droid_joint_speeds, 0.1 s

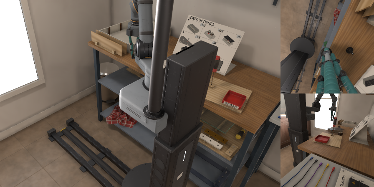R joints 23 13 17 121 -12 48 -114, 450 -234 985, 0 0 -100, 91 -41 0, 20. Torso joints 790. Base. Camera -543 791 1745, 54 -59 -60, -72 -70 5

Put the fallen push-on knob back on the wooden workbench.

[0.45, 0.15, 0.14, 0.02, 0.03, -0.18, -0.34, 1.00, 0.000, 0.000, 0.000, 0.00]
